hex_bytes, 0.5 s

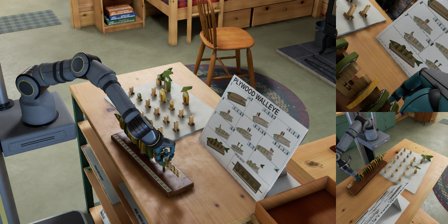R -8 979 1234, -1 100 2, 85 0 53, 16, tips 12 19 104, 12 57 105, 6 38 53. Base. Camera 1059, 0 53 85, 100 0 0

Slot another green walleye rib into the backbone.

800800800800800800BAD7EF6FA8347D890E83680080080D800800800
